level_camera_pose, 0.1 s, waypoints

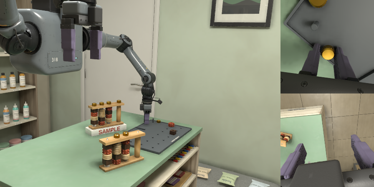R -139 48 674, 0 100 0, -43 0 -90, 94. L 61 539 1710, 0 100 0, 7 0 -100, 31. Base. Camera 563, 1 20 98, 100 -4 0
R465512419500600500457500410094 L515635677500600500507500400031 B500500500

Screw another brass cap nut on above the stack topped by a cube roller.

R465512418 L515635677500600500507500400000 B501500500
